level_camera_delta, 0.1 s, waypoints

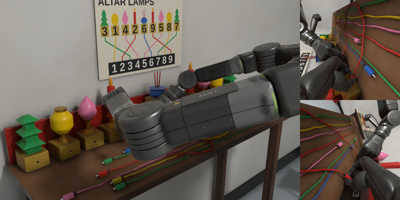R 6 440 1056, -35 89 31, -67 -1 -74, 0, tips 15 37 124, 16 59 125, 7 45 63, -10 43 56, -22 42 51. L -93 435 979, -43 77 46, -81 -10 -58, 0, tips 15 -36 124, 16 -57 125, 6 -45 63, -10 -43 56, -22 -42 50. Base. Camera 469, 0 30 95, 100 1 0

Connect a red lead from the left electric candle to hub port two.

R502498504501501501501t502509497i501490496m500500501r500500500l501499501 L498500500499500501500t505478491i504523489m500500500r500500500l500500500 B500500500
